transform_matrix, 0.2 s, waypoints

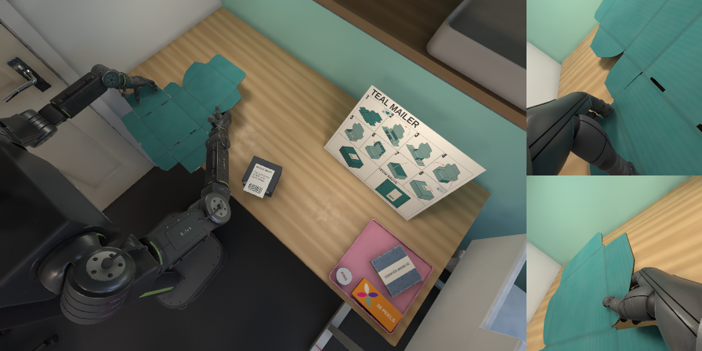R 611 121 873, 17 94 -29, 92 -25 -29, 0, tips 23 48 101, 17 58 104, 4 38 104, -10 46 102, -23 48 91. L 495 445 818, -6 0 -100, -100 3 6, 81, tips 13 10 103, 18 -89 104, 4 -92 105, -11 -90 102, -24 -88 86. Base. Camera 270 -404 1736, 27 21 -94, 64 -77 1
right matrix: 0.344 0.924 0.168 0.611 0.222 -0.254 0.941 0.121 0.912 -0.286 -0.292 0.873; gripper: 0.000; thumb: 0.023 0.048 0.101; index: 0.017 0.058 0.104; middle: 0.004 0.038 0.104; ring: -0.010 0.046 0.102; little: -0.023 0.048 0.091
left matrix: -0.026 -0.998 -0.062 0.495 -1.000 0.026 0.005 0.445 -0.003 0.062 -0.998 0.818; gripper: 0.081; thumb: 0.013 0.010 0.103; index: 0.018 -0.089 0.104; middle: 0.004 -0.092 0.105; ring: -0.011 -0.090 0.102; little: -0.024 -0.088 0.086
base: 0.000 0.000 0.000

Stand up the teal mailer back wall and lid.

right matrix: 0.225 0.950 0.215 0.622 0.256 -0.270 0.928 0.121 0.940 -0.154 -0.304 0.851; thumb: 0.019 0.057 0.097; index: 0.018 0.056 0.104; middle: 0.004 0.037 0.104
left matrix: -0.022 -0.997 -0.076 0.493 -1.000 0.022 0.004 0.446 -0.002 0.076 -0.997 0.814; thumb: 0.013 0.010 0.104; middle: 0.003 -0.086 0.106
